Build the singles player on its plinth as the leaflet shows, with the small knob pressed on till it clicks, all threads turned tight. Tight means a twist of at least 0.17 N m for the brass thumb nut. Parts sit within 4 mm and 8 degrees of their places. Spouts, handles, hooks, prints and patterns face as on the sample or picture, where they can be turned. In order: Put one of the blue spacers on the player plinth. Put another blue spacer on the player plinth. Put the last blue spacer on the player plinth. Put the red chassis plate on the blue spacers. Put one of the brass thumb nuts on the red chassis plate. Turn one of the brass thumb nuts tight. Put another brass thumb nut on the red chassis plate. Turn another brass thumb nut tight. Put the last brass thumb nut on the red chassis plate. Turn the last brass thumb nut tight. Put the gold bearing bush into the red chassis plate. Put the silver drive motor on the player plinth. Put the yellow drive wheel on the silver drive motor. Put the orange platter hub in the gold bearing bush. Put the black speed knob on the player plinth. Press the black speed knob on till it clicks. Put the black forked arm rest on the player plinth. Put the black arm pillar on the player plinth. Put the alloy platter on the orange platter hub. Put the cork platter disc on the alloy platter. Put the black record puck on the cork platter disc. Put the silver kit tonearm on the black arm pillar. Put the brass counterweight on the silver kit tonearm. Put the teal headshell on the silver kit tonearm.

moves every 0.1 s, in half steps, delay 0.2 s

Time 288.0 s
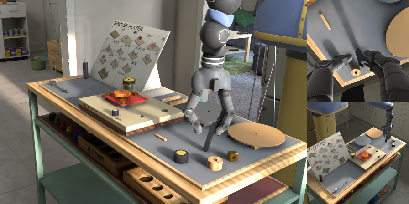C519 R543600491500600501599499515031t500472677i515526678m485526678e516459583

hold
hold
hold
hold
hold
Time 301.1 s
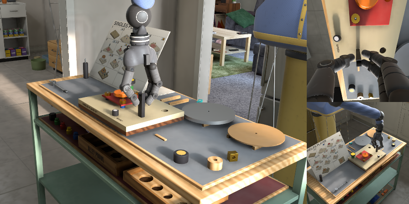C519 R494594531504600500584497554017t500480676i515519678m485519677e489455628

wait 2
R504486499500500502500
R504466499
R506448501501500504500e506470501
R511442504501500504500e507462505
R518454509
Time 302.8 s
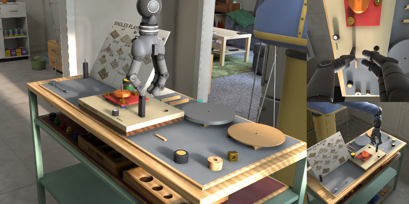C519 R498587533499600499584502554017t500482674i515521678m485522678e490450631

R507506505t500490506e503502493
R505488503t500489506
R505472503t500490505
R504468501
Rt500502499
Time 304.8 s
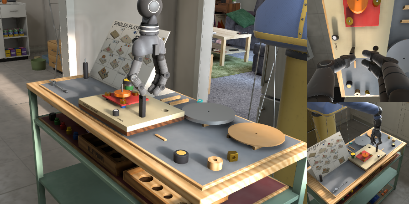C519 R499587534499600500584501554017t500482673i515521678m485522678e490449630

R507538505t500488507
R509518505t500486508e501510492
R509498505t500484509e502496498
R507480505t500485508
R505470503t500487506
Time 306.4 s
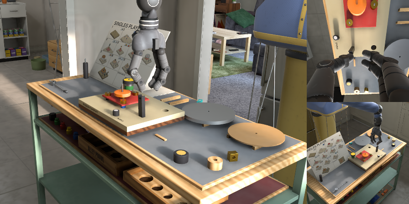C519 R499582534501600501584499554022t500477677i515521678m485522678e491446631

R502520500
R502518500
R504522501
R504530501
R504538501t500495503
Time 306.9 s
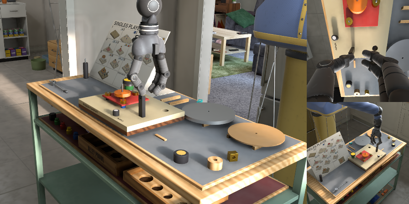C519 R499586534500600500584499554020t500479675i515521678m485522678e490449630

R506544501t500493504
R507550503t500491505
Rt500488507
R509544507t500485509e500526486
R509524507t500483510e501512492
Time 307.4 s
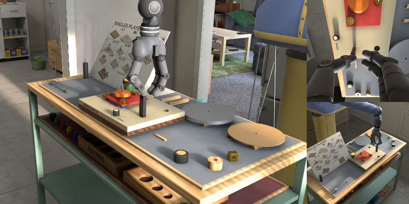C519 R498587533498600499584502554014t500485671i515521678m485522678e490450630

R511500506t500481510
R509484505t500482508
R505472503t500485506
R504472501t500490503
Rt500505497
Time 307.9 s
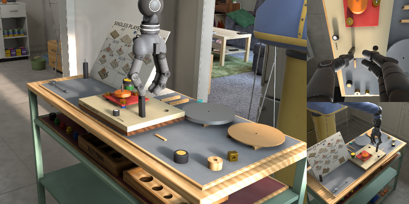C519 R499586534500600500584500554025t500474679i515521678m485522678e490448630

Rt500511495
hold
Rt500505498
Rt500502499
R502498500
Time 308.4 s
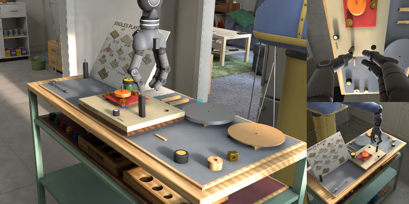C519 R500582534501600501584499554024t500475677i515521678m485522678e490446631

hold
R502496502t500498500i500503500m500502500
R496488515500504500500
R485480533500512500500
R469484559500520500500e483496559
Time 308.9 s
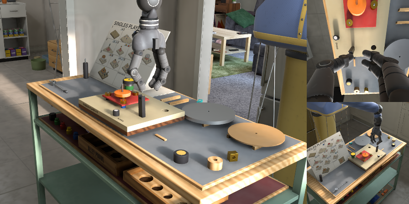C519 R499582535501600501584499554024t500476677i515523678m485523678e490446631

R458492579500528500500e478500578
R453496590500532500500e475508589
R452498592500532502500e478512590
R451502590500532502500e481514590
R451500590502532500500e485512589
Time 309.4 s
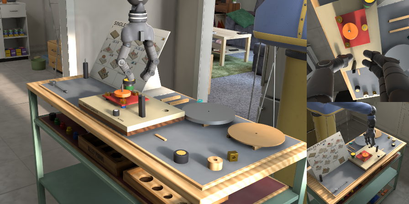C519 R489579554501600500594499533027t500475677i515524678m485524678e486445650

R452500592502532500500e489512587
R452500592502532500500e493512584
R451498590500532502500e495514586
R453498590500532502500e497518587
R454500592502532500500e501516583
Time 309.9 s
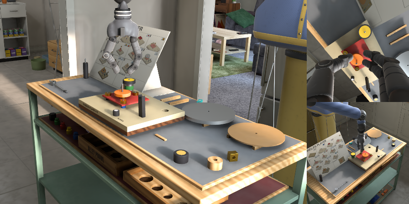C519 R474580579501600500600499503027t500475677i515524678m485524678e482447675

R452500592502532500500e504516580
R451498590502532502500e506516578
R451498590500532502500e508520580
R451498590500532502500e512516575
R452500592502532500500e513518571
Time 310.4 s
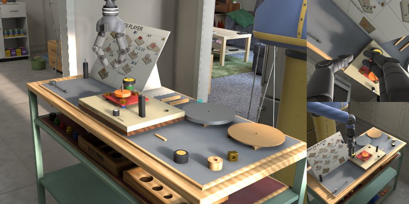C519 R462581602500600500597500476027t500475677i515524678m485524678e483451699

R453498590502532500500e512522567
R453498590502532502500e514520563
R454500592500532502500e518516564
R454500592500532500500
R452498592502532500500
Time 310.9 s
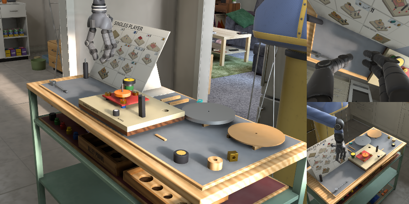C519 R446581629500600500583500445027t500475677i515524678m485524678e487455720

R451498590502532502500
R451498590502532502500e517516546
R452498592502534502500e516514540
R453500590500532502500e516516538
R455502590500532502500e513518532
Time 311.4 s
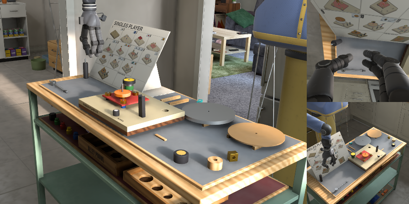C519 R432582655501600500563500422027t500475677i515524678m485524678e493460736

R461508577502526502500
R471514559502520502500
R485518533502512502500
R496516511
R502510500
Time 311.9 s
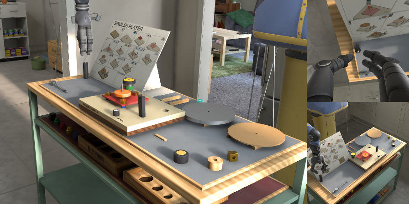C519 R421585675500600500542500409027t500475677i515524678m485524678e497464745

R504500499500500500500
R504496499
hold
hold
hold
hold
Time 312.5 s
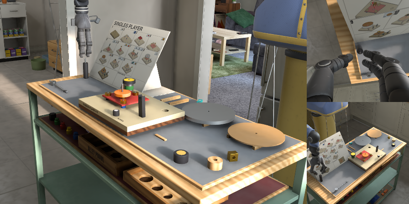C519 R420587676500600501541501409027t500475677i515524678m485524678e497465745

hold
R504494497
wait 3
R508516499
R512538496
R510554498e493538495
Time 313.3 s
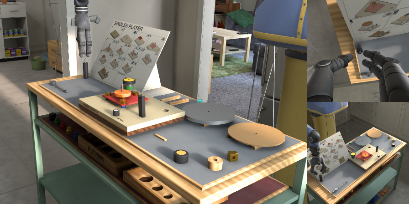C519 R420587675500600501541501409027t500475677i515524678m485524678e496465745

R508556499e493546497
R506546501e493534493
R504526499e495512493
R504508499
hold
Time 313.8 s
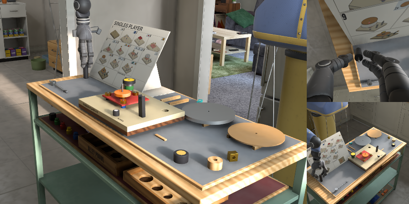C519 R422600675501600501541501409027t500475677i515524678m485524678e495473744

R502496500
hold
hold
hold
Rt500504500i500497500m500496500
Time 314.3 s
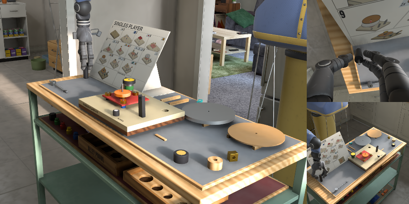C519 R422602675500600501541501409027t500475677i515524678m485524678e495473744

Rt500505500i500491500m500495500
Rt500505500i500496500m500495500
Rt500505500i500496500m500495500
Rt500504499i500497499m500497499
Rt500510496i500491497m500493497
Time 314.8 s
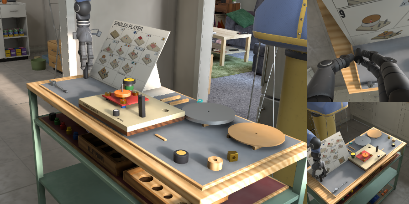C519 R422602675500600501541501409018t500479677i515519678m485519678e495473744

Rt500513494i500488496m500491496
hold
R504492499t500513494i500486495m500492497
R504480499
R504462497t500514494i500484494m500491497
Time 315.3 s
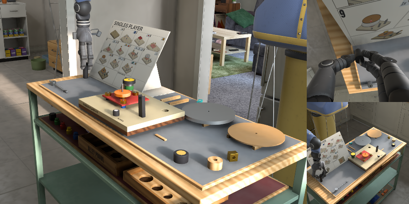C519 R422602675500600501541501409012t500483675i515519678m485515676e495473744

R509434491
R517412479
R536420456t500515494i500484494m500491497e499476494
R552440429t500517493i500482493m500489496e490474477
R560462414t500519492i500480492m500488495
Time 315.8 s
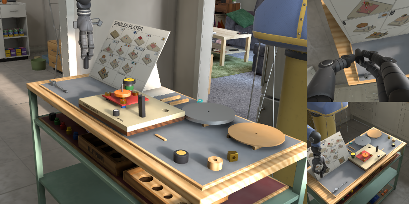C519 R424587671500600500541500409011t500483675i515519678m485514677e497470747

R563478409t500520491m500487495
R565486409t500519491m500488495
R565488411t500516493i500482493m500490496e479490453
R567486409t500518492i500481492m500489495e478486447
R567484407e477486443
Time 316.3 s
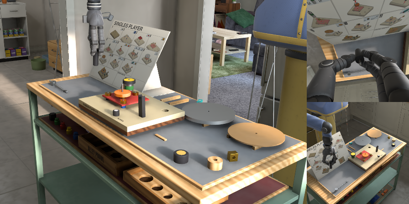C519 R440580648499600501541501409010t500483675i515518678m485513676e493465739

R567486409t500516493i500483493m500491496e479486445
R567486407t500514494m500492497e478490437
R565486409t500516493m500491496e480488436
R565486409t500515494m500492497
R565486409t500513495i500485494m500493497
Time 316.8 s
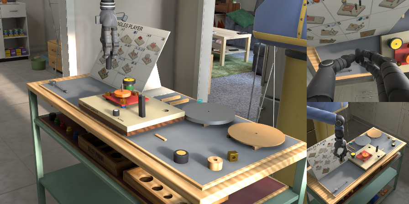C519 R458577623500600501541501409011t500483675i515518678m485513676e487461724

R567486409e482490426
R565486409t500513495e486486419
R565484409m500493498e491470412
R565484409t500512495m500494498e494464412
R567484409e496472410
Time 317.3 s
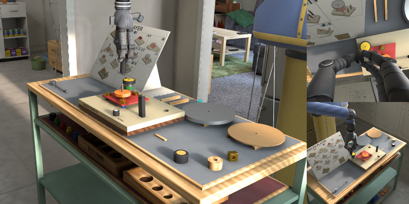C519 R475575598500600501541501409011t500483676i515518678m485513676e483456702

R567488411t500514494i500484494m500492497e497488413
R565486409t500511496i500486495m500495498e499494413
R565486409e502496411
R567486409e506496408
R567488409e508498408
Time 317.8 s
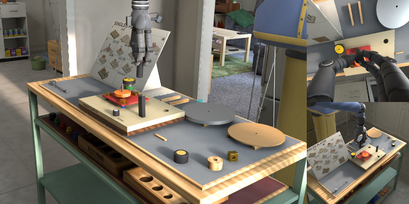C519 R492571573500600501541501409011t500482676i515518678m485514677e482449677

R565492409e510504407
R558518418e511518411
R550548434e508538420
R530566459e502548445
R514572484t500513495i500484494m500493498e496550472
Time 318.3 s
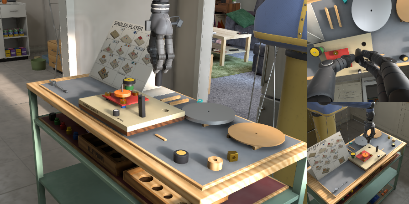C519 R508573550500600502541502409011t500482676i515518678m485514677e485448650

R504556497t500515494i500483493m500492497e495540491
R502532502t500516493i500482493m500491497
R504510501
Rt500511496i500486495m500496498
R504498499t500510496i500487495
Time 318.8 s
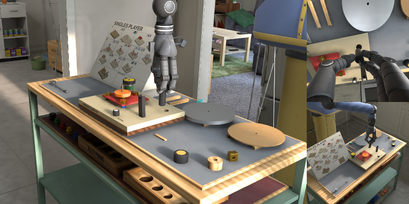C519 R511588546500600501541501409011t500483676i515518678m485513677e485458641

hold
Rt500510496
hold
hold
hold
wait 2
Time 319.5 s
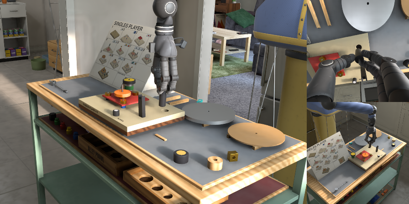C519 R511588546500600501541501409011t500482676i515518678m485514677e485458641

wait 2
R509504505498500498500
R513510506497500494500
R513514506497500494500
R509514503497500496500
R506514501
R504512499
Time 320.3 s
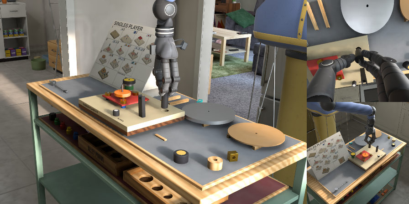C519 R513590547503600499541498409011t500482676i515518678m485514677e484461644

hold
hold
Rt500511496i500486494
Rt500512495i500485494m500495498
Rt500511496i500486494m500496499
hold
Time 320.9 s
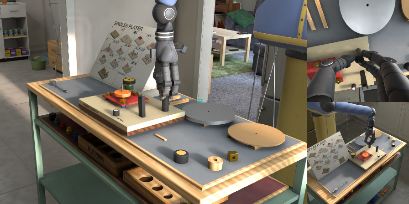C519 R513593547504600499541497409011t500482676i515518678m485514676e483463644

Rt500513495i500484494m500494498
Rt500515494i500483493m500492497
Rt500517493i500481492m500491497
R504500499t500514494i500483493m500493497
R504502499t500511495i500485494m500496498
R502504500t500513495i500484494m500494498
R502506502t500516493i500482492m500492497
Rt500518492i500480491m500490496
hold
R504502499t500519492
Ri500479491
hold
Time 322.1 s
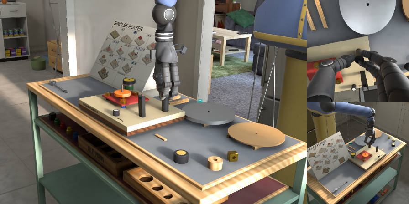C519 R513594547504600498541497409010t500483676i515518677m485513676e483464644

hold
R504498499
R504496499
hold
Rt500514494i500483493m500494498
Rt500512495i500484494m500496499
hold
Rt500513495
hold
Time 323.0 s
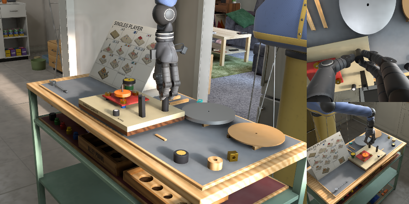C519 R513594547504600499541497409011t500482676i515518677m485513676e483463644

hold
Rt500506498i500492497m500498499
Rt500500499i500499500m500499500
Rt500499500i500501500m500502500
Rt500498500i500503500m500503500
Rt500497500i500504500m500504500
Rt500496500i500504500m500504500
Rm500503500
Ri500501500m500505501
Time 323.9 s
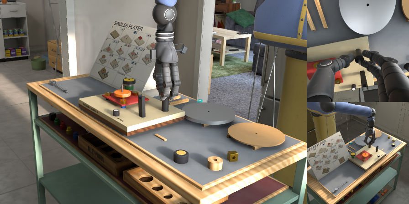C519 R513594547504600499541497409018t500479676i515522678m485517677e483463644

Rt500499500
Rt500499500m500504501
R502488500t500499501
R504472501501500504500
R506462501501500506500t500499500m500501500e505472495
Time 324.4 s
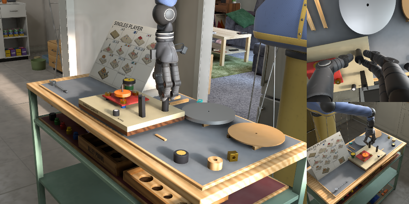C519 R513594547504600499541497409025t500476676i515524678m485522678e483463644

R508460499501500506500
R506468499
hold
R502496502
hold
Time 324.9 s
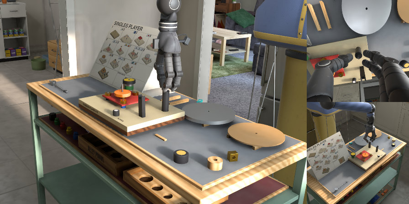C519 R514585547500600499541499409026t500475676i515524678m485523678e484457644

hold
Rt500504500i500495500m500496500
hold
Rt500504500i500495500m500496500
Rt500504500i500495500m500496500
Rt500504500i500495500m500496500
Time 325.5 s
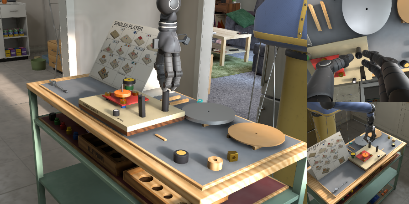C519 R514585547500600499541499409021t500477676i515520678m485521678e484457644

Rt500504500i500495500m500496500
Rt500504500i500495500m500496500
Rt500504500i500495500m500496500
Rt500504500i500495500m500496500
Rt500504500i500495500m500496500
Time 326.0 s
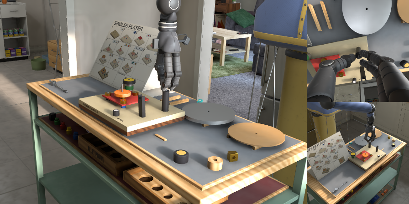C519 R514585547500600499541499409009t500483676i515513678m485515678e484457644

Rt500504500m500496500
Rt500504500m500496500
Rt500499500m500501500
Rt500507497i500493497m500495498
Rt500518491i500485493m500486494
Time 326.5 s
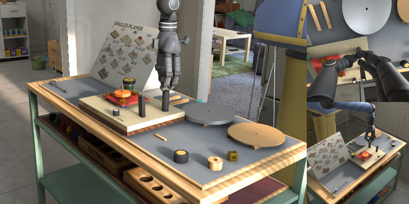C519 R514585547500600499541499409000t500489676i515507678m485510678e484457644

Rt500527484i500478488m500478489
R502502500t500520488i500483491m500485492
R502510500t500514492i500487494m500490495
R504518499t500508496i500493497m500496498
R504520499t500508496i500494497m500494497
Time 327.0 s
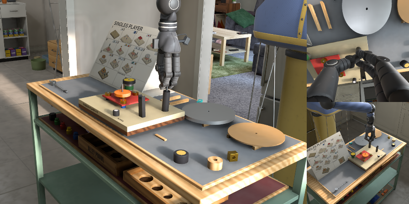C519 R514586547500600499541499409000t500495673i515503676m485503675e484457644

R504522499t500520489i500485492m500485493
R502526502t500525485i500481489m500481490
R502522500
R502526500i500482490
R504528497
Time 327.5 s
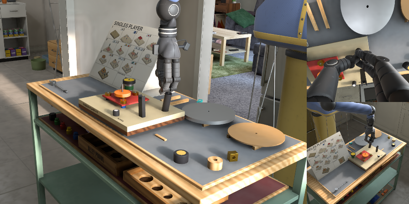C519 R514590547500600499541499409000t500495673i515500675m485503675e484461643

R504526497
R503512495t500520488i500487493m500488494
R503490495t500514491i500492495m500492496e505488491
R503472495t500508495i500496498m500497498
R506456497t500502498i500500499m500501500
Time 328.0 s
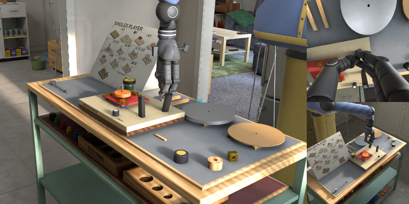C519 R514592548501600498541498409000t500495673i515499675m485502675e483462644

R506460501t500496501i500504502m500505502
R505478503t500494502i500506503m500506503
Ri500506502
Rt500495501m500503501
Rt500503498i500498498m500497498
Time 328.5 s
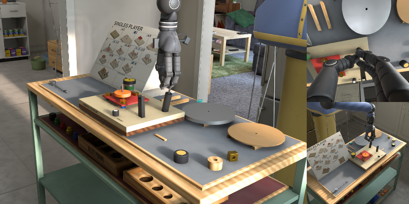C519 R514585547500600499541499409000t500493673i515503676m485507677e484457644

Rt500517492i500487494m500487494
Rt500527485i500478489m500479489
Rt500522487i500481490m500482491
Rt500515491i500486493m500488494
R504494499t500511493i500490495m500492496
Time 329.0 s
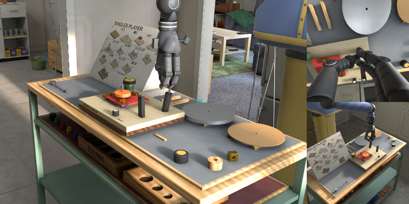C519 R514585547500600499541499409000t500495672i515504676m485504675e484457644

R504490499t500496499i500505500m500505500
R502484500t500479503i500521503m500520503
R502478500t500474504i500525503m500524503
R505478495t500480504
R507488491m500509501
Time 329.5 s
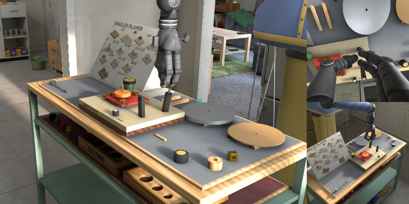C519 R514583547500600499541499409009t500484673i515515677m485515677e484456644

R508496489502500502500t500498501i500503500m500502500
R510500486
R512498484502500500500t500501500i500499500
R510498486502500500500
R509496491t500501500e505498483
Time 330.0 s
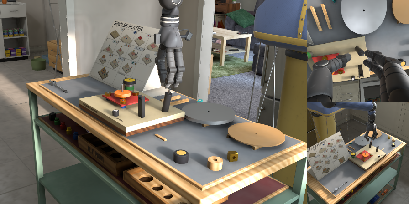C519 R515581545500600500541500409036t500470676i515529679m485528678e485455641

Rt500501500m500499500
Rt500501500i500499499
hold
hold
hold
R502516500
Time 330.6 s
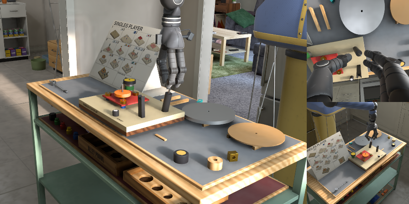C519 R516581543500600501541501409033t500471676i515527678m485527678e486454638

R502536502
R500546502
R500544502498500500500
R502536502e496522501
R502524502498500502500
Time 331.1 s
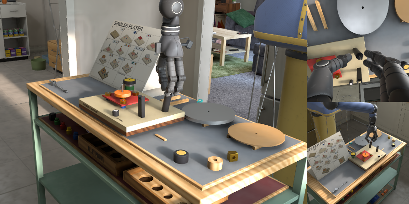C519 R516589543500600501541501409033t500471676i515527678m485527678e486459638

R502510502
R504502499
R504498499
hold
Rt500503500i500497500m500496500
R501496504t500504500i500496500m500495500
R499496506t500504500i500496500m500495500
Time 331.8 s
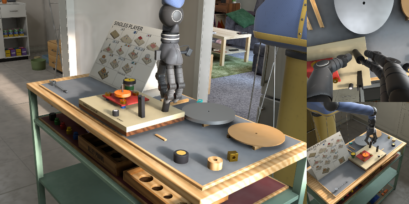C519 R515594544499600500541500409033t500471676i515527678m485527678e485462637

R497496509t500504500i500496500m500495500
R497498509t500504500i500499500
R496498511t500501499i500498499m500498499
R498498510t500508497i500493498m500493497
R499498506t500515494i500487496m500487495
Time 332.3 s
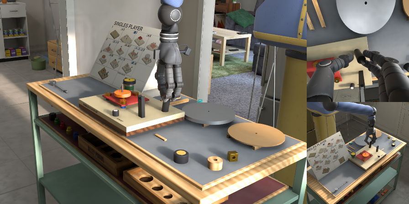C519 R514594545499600500541500409022t500477676i515523678m485521678e485462639

Rt500518492i500485494m500485494
Rt500513495i500489496m500489496
Rt500509497i500491498m500492498
hold
hold
Rt500512496i500490497m500490497
